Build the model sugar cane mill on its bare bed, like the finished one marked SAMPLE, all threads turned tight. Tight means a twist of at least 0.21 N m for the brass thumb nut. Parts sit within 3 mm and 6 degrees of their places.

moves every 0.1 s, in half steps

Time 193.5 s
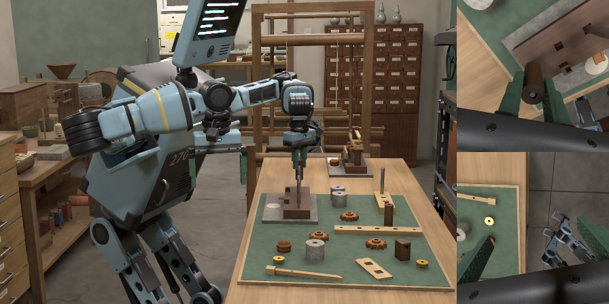C514 R485606591501600500401501489110e411569577 L553640737500600500420499441025e551576814

L500552500e504512495
L500534500e503504497
L500516500
hold
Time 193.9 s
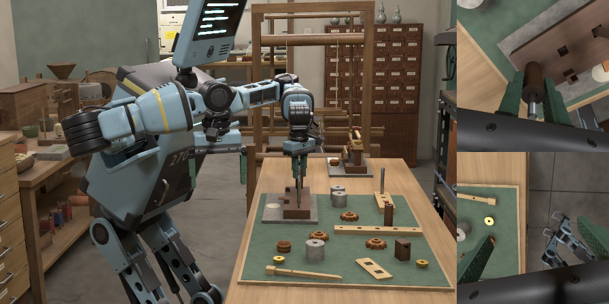C514 R485606591501600500401501489110e411569577 L553646737500600499420499441025e552578813

hold
L500502500500500500513
hold
hold
hold
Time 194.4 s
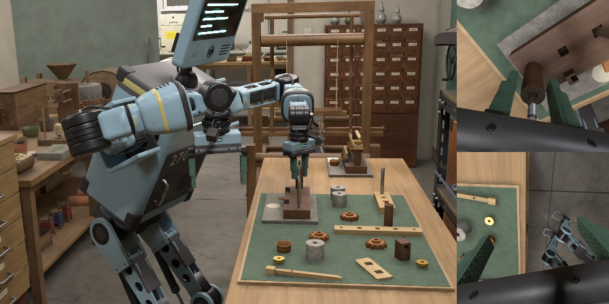C514 R485606591501600500401501489110e411569577 L553646737500600499420499441038e552578813

L500496500
L500476500
L500452500
L500436500
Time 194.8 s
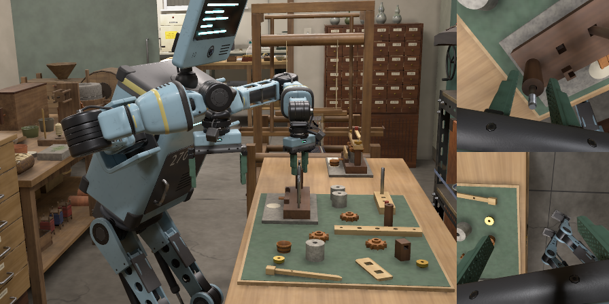C514 R485606591501600500401501489110e411569577 L553641737500600499420500441038e551576814

L503430500
L515426497
L534430495e499468492
L565458492
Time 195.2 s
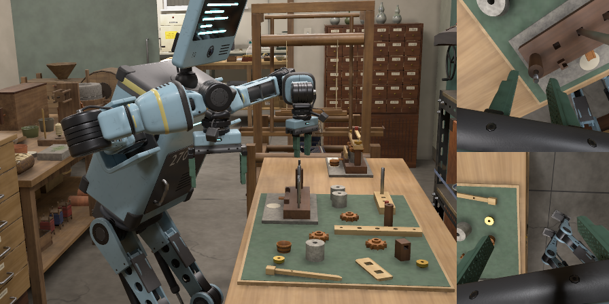C514 R485606591501600500401501489110e411569577 L557625737500600499420499441038e550571814

L591490489502502501500
L601510487
L601516487500504500500
L601516487
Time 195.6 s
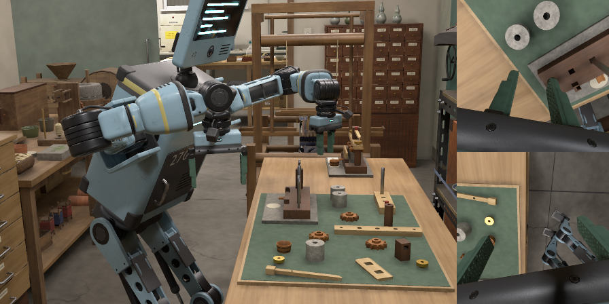C514 R485607591501600500401501489110e411569577 L578625734499600500418499442038e554571807

L603516488500502497500e521494457
L603516488500502497500
L603516488
L603518488500502500500
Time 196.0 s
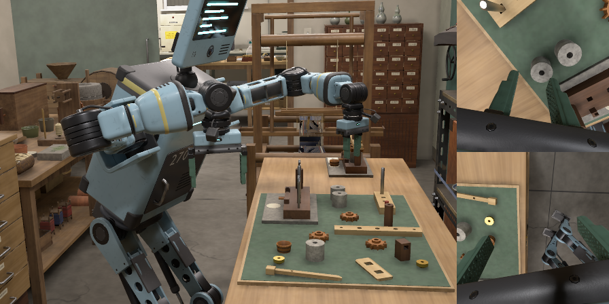C514 R485606591501600500401501489110e411569577 L600628731499600499418499443038e559571796

L601516487500504500500
L591514486
L576512489500502497500
L551508493
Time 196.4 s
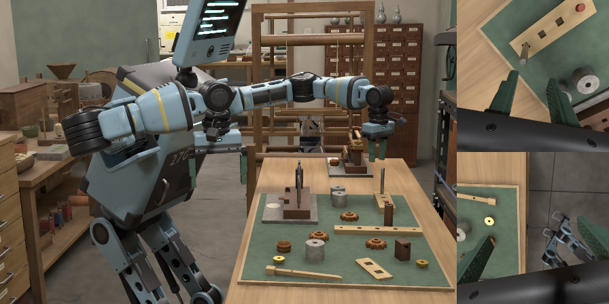C514 R485607591501600500401501489110e411569577 L620631728499600499417498445038e564574781

L527506497
L511504499
hold
hold
hold
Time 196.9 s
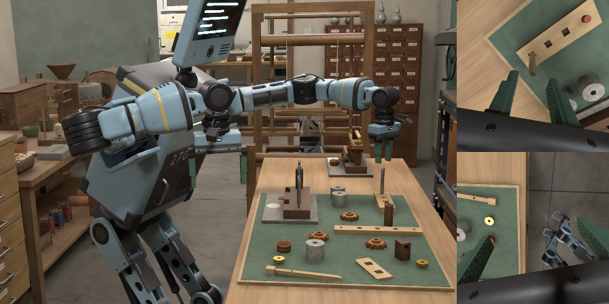C514 R485606591501600500401501489110e411569577 L624632728500600499416499445038e565575778

L502518501e501502498
L502538501501498498500e501506498
L501550498
L500550497
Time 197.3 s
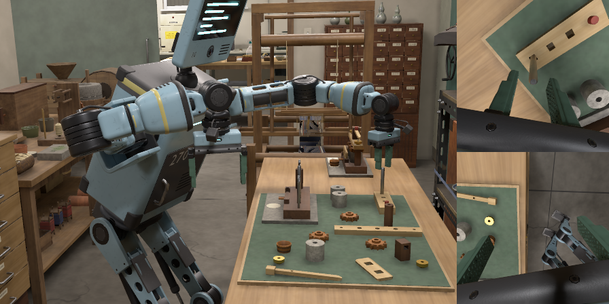C514 R485606591501600500401501489110e411569577 L624639728500600499417500444038e565577777

L500542500
L500526500
L499512502
L500504500
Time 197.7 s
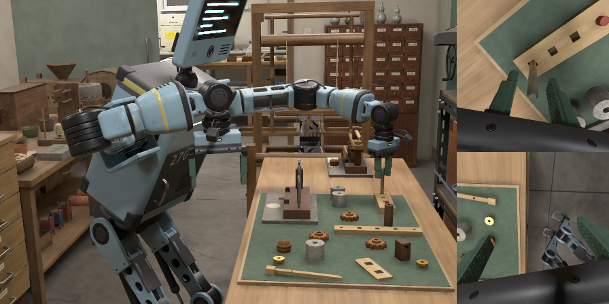C514 R485606591501600500401501489110e411569577 L624645728500600499417500444038e565580777

hold
L500500500500500500462
hold
hold
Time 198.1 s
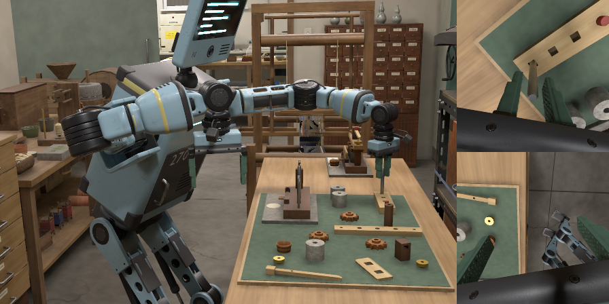C514 R485606591501600500401501489110e411569577 L624645728500600499417500444020e565580777

hold
hold
hold
L500496500
L500482500
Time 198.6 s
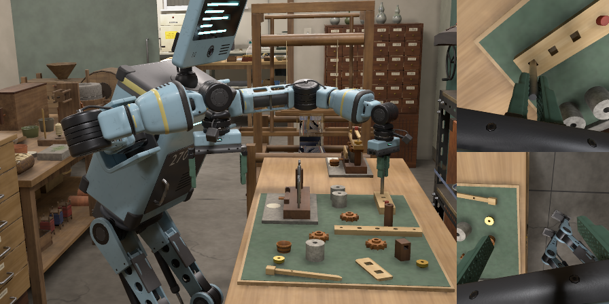C514 R485607591501600500401501489110e411569577 L624645728500600500417500444012e565580777

L500462500
L496446499
L486438498
Re500500500 L456448496e490466533
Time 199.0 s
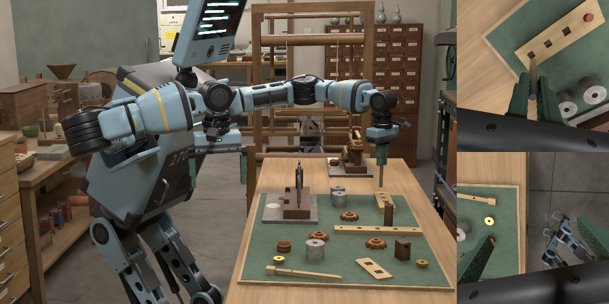C514 R485606591501600500401501489110e411569577 L622633728501600499417500444012e565575779

L425462496499498502500e486472554
L405482497e483480559
L398498496502498501500
L395504494502498501500
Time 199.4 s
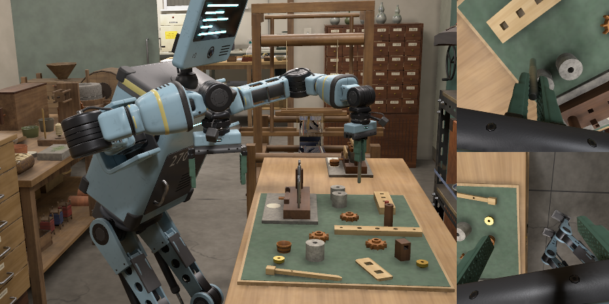C514 R485606591501600500401501489110e411569577 L601630727500600500418500443012e561571791

L395502494
L395504494499498502500
L395504494
L395504494500498503500e490494521
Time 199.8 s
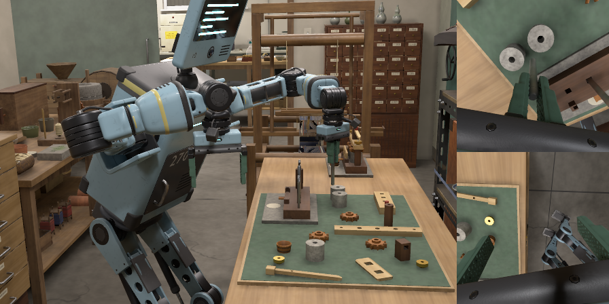C514 R485606591501600500401501489110e411569577 L577631726500600500418500442012e558571800

L396504492e494492510
L396504492500498503500e496492505
L402508495e497492503
L425512496500498500500e501498498
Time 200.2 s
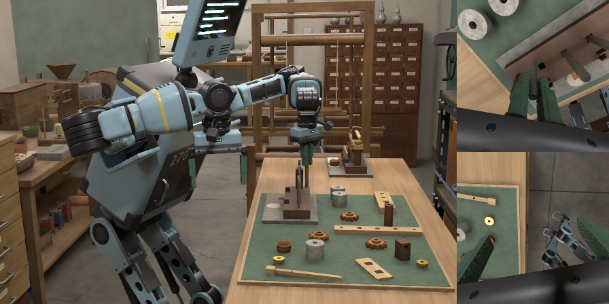C514 R485607591501600500401501489110e411569577 L556632725500600500419500441012e557569801

L452518498e504506495
L479514497e503502497
hold
hold
L500498500
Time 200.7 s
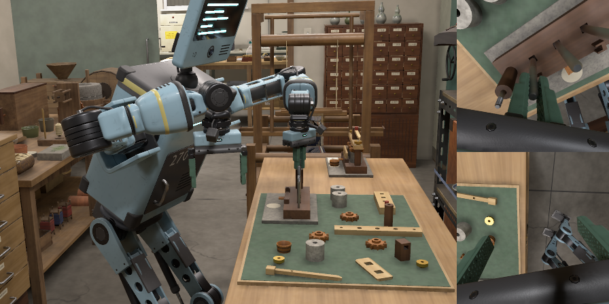C514 R485606591501600500401501489110e411569577 L552634724499600500419500441012e557569800

hold
L500504500
L500510500
L500512500500498500500
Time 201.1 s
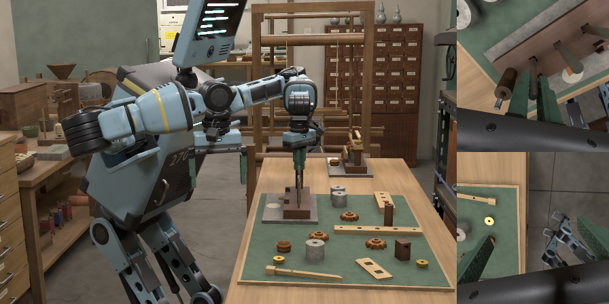C514 R485606591501600500401501489110e411569577 L552636724500600500420500441012e558570800

L500512500
L500516500
L500520500
L500522500
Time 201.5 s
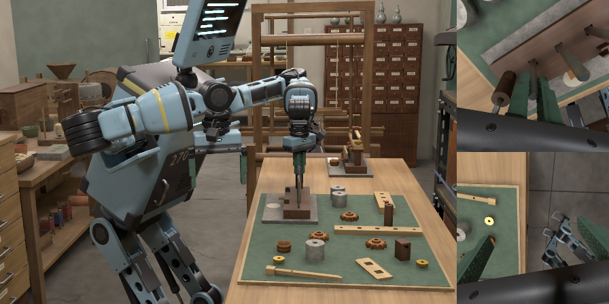C514 R485606591501600500401501489110e411569577 L552640724500600500420500440012e558571800

L500520500
hold
L500502500
hold
hold
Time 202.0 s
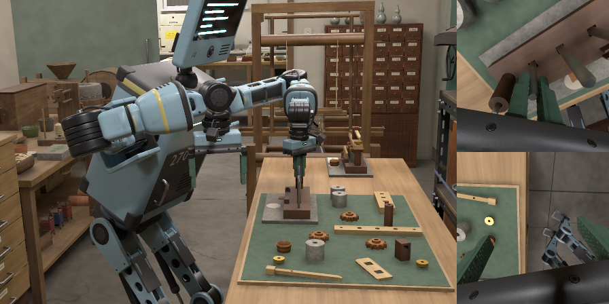C514 R485606591501600500401501489110e411569577 L552642724500600500420500440012e558573800

L500500500500500500513
hold
hold
hold
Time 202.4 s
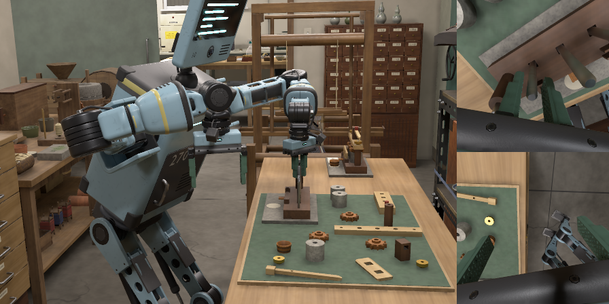C514 R485606591501600500401501489110e411569577 L552642724500600500420500440025e558573800

L498488499
L498466499
L501442496
L505426488
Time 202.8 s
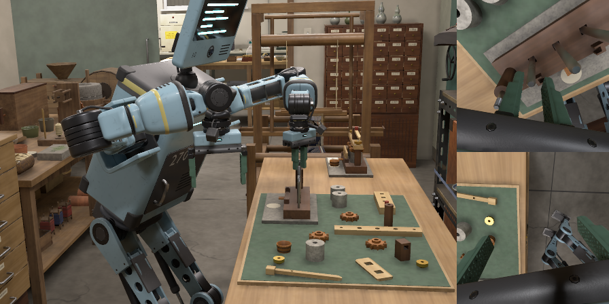C514 R485606591501600500401501489110e411569577 L552632724500600500420500440025e558570800

L513430469500506500509e502462473
L525448440500518500500e513464445
L535468417500524500517e521476418
L537482408500524500500e520484409
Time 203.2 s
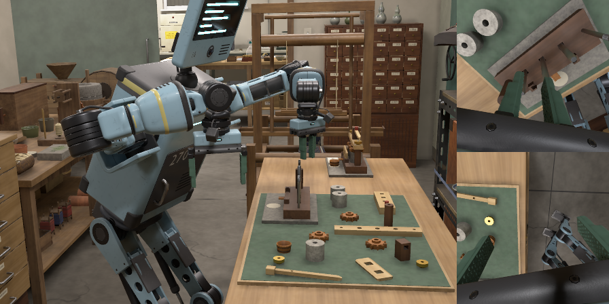C514 R485607591501600500401501489110e411569577 L558622709500600500413500451029e560563789

L538484406500524500525e516488408
L539486409500524500500e510492411
L539486409500524500508
L537486408498524499500
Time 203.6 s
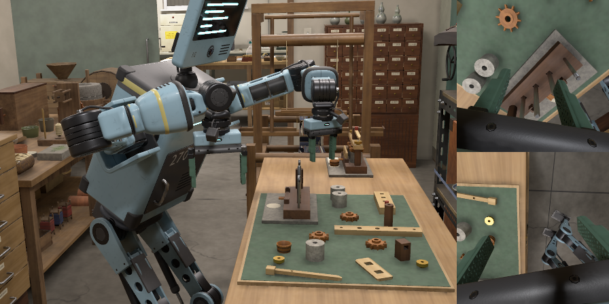C514 R485606591501600500401501489110e411569577 L566619689499600500405499468058e563561768

L537488408498522499509
L539488409500522500500
L537488414500522500506e483504409
L532488422498520499500e479502414
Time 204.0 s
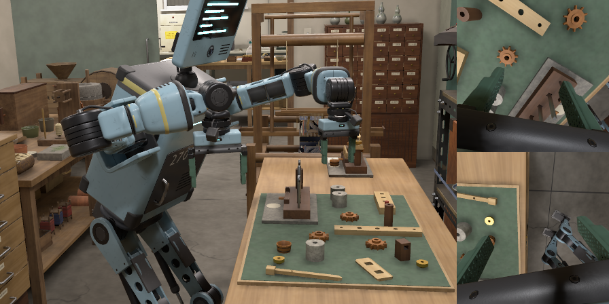C514 R485606591501600500401501489110e411569577 L574616669498600500401498485073e561563747

L525492443498516499500
L515496468498510499500
L509496487
L504500495
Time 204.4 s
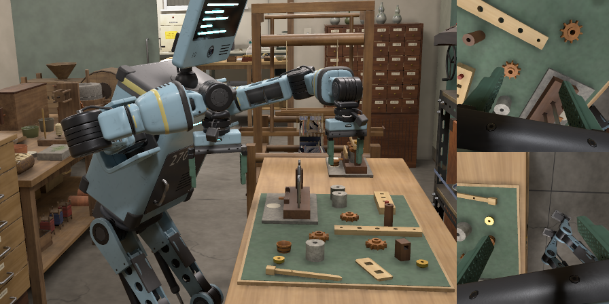C514 R485606591501600500401501489110e411569577 L577615663499600500400499491073e558564737

hold
hold
hold
B500500503
B500500514
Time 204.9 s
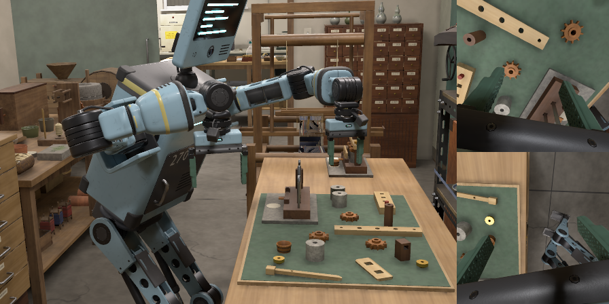C514 R486606591501600500401501488110e411569577 L577615664499600499400499490073e558564737

B500498528
B501497542
B501496554
B501495564
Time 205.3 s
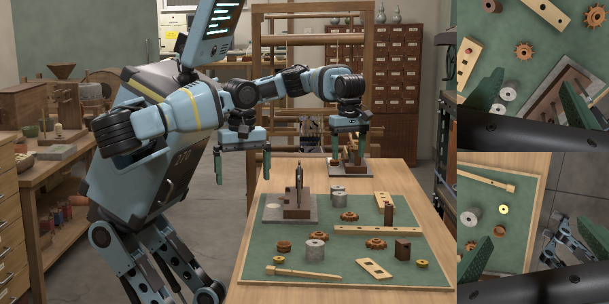C514 R504607598501600500403501474110e428569574 L584615682499600499403499476073e554564751

B501494569
B501495571
B501495571
B501495567
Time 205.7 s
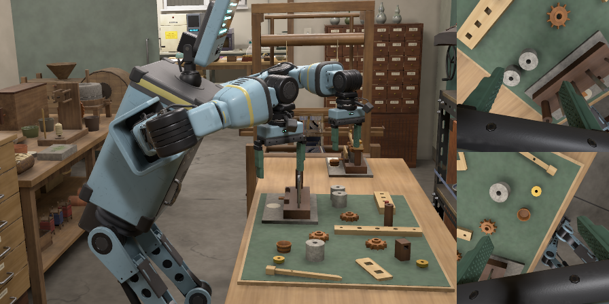C514 R528606613501600500411501454110e460569573 L588615713499600499410499456073e544564773

B501495559
B501496549
B501497537
B500499522
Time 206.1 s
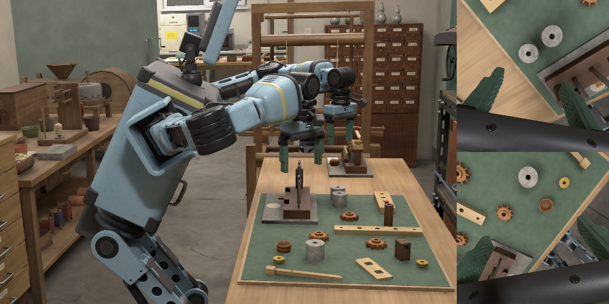C514 R541607625500600500418501442110e482569577 L587615732499600499417499444073e535564787

hold
hold
hold
hold
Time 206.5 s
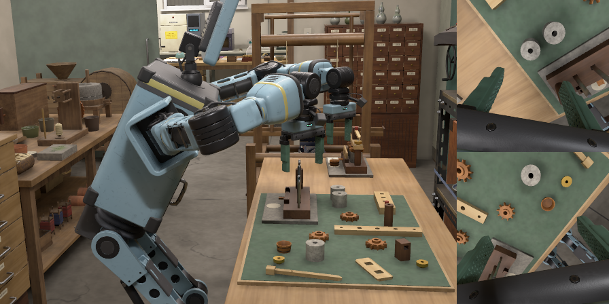C514 R542606626501600500419501442110e483569577 L587615733499600499417499444073e534564789

hold
hold
hold
L500502500
L500518500
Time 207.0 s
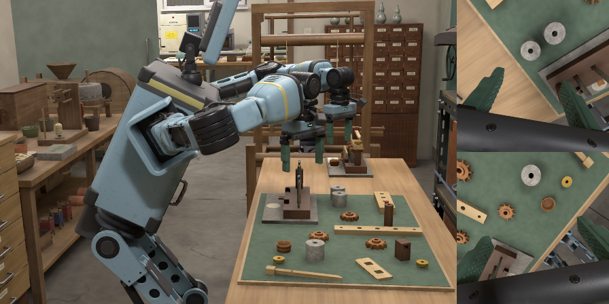C514 R542606626501600501419501442110e483569577 L587615733500600499417499444073e534564789

L500540503
L500564503
L500578503
L500586503500498500500e505534507
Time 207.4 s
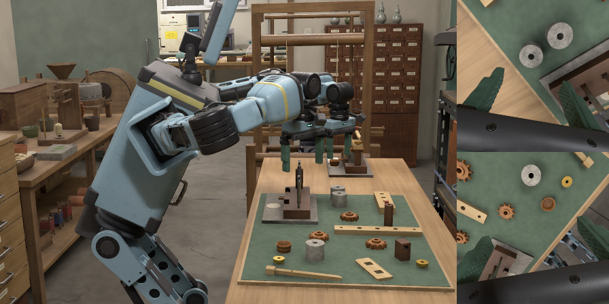C514 R542606626501600500419501442110e483569577 L587630734499600499418499443073e535571791

L499588504
L499584504
L500576503
L500552503
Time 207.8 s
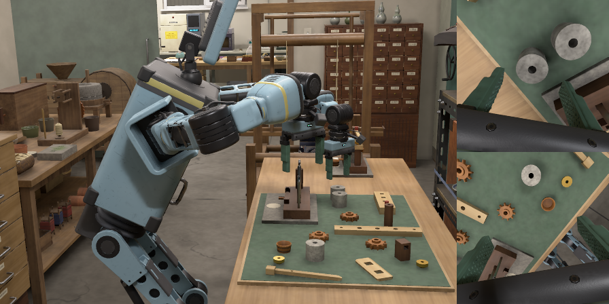C514 R542607626501600500419501442110e483569577 L587648734499600499418499443073e536579791

L500530503
L502512501
L500504500
hold
hold
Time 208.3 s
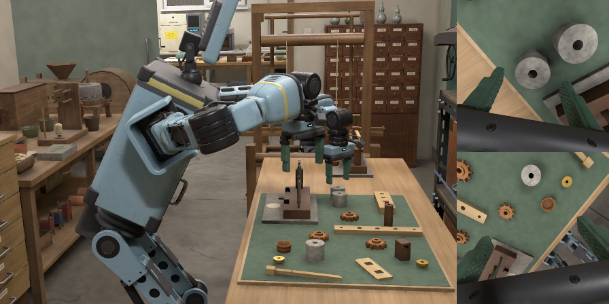C514 R542606626501600500419501442110e483569577 L587650735499600499418499443073e536582791

hold
hold
L498498499
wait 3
L501524498501496498500
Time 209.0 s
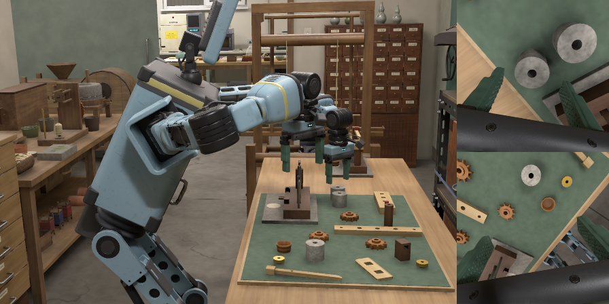C514 R542606626501600500419501442110e483569577 L587650734499600499418499443073e536581791

L501544498501494498500
L500544500e502518494
L502530501e502508494
L500516500
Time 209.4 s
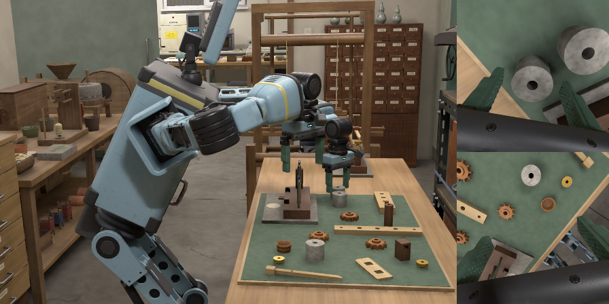C514 R542607626500600500419501442110e483569577 L587659734500600500420500440073e537585790

hold
hold
L500500500500500500460
L500500500500500500460
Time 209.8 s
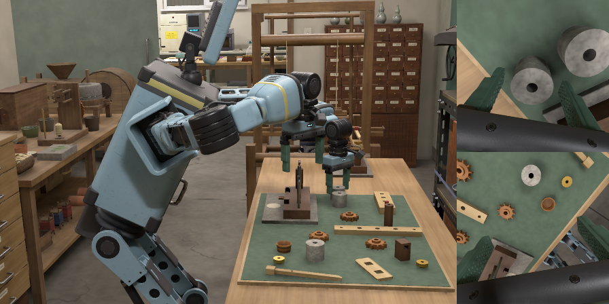C514 R542606626501600500419501442110e483569577 L587659734500600499420500441063e537585790

L500500500500500500460
L500500500500500500460
L500500500500500500490
L500500500500500500490
L500496500500500500490
L498474499
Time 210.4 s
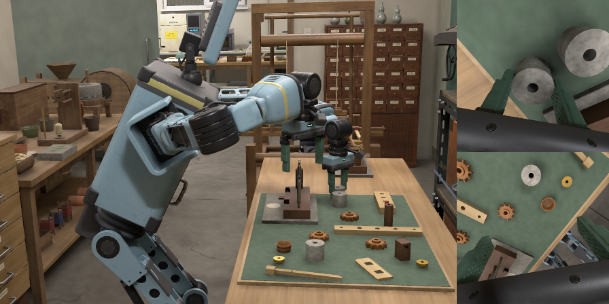C514 R542607626501600500419501442110e483569577 L587659734500600499420500441049e537585790

L495444496
L485418490
L470404482
L455406472e493442505
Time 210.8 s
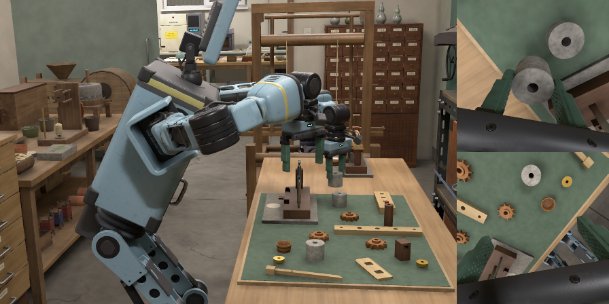C514 R542606626501600500419501442110e483569577 L583643732500600499420500441049e536577792

L442418463e492442501
L430428456
L424432453
L425436452
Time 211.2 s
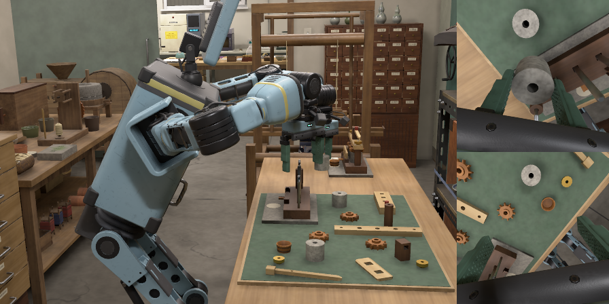C514 R542606626501600501419501442110e483569577 L569626723500600500420500441049e534566792

L425438452e491458479
L424446453e491460477
L427462456e492468475
L452498470e499490483
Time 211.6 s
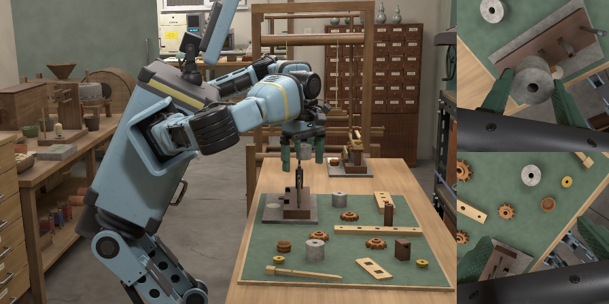C514 R542606626501600501419501442110e483569577 L552615713500600500420500441049e532558787

L481526486e504508493
L495526496
L500510500
hold
